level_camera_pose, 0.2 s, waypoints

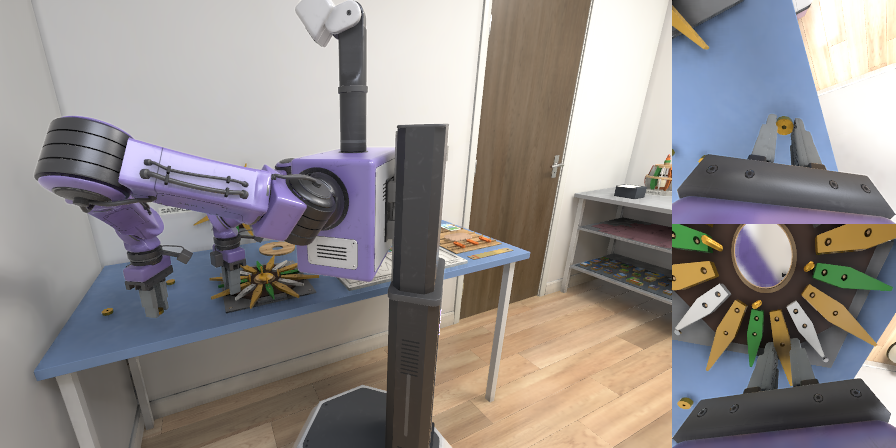R -302 425 803, -3 100 0, 71 2 -70, 21. L -437 405 665, -1 100 0, -15 0 -99, 23. Base. Camera 455, -1 29 96, 100 2 0
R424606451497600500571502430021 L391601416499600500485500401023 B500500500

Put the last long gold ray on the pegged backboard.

R424607451497600499571502430000 L391601416499600500485500401000
